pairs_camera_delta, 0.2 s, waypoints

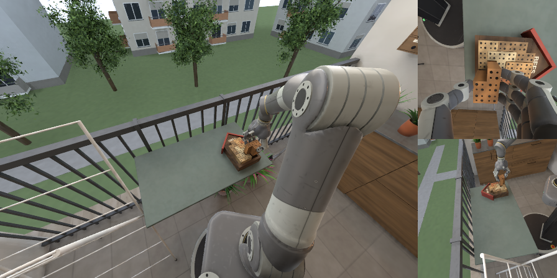R 266 32 816, 0 65 76, -46 -68 58, 50, tips 0 -40 176, 30 33 178, 0 33 178, -30 33 178. Base. Camera 806, 0 -65 -76

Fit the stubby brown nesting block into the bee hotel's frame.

position x=+1 y=+8 z=+10 rotation rx=+0.1 ry=+0.0 rz=+0.3 grip=-15 thumb thumb_x=+0 thumb_y=+17 thumb_z=-4 index index_x=+0 index_y=-9 index_z=-2 middle middle_x=+0 middle_y=-9 middle_z=-2 ring ring_x=+0 ring_y=-9 ring_z=-2 | base forward=-1 left=+0 turn_left=+0.0
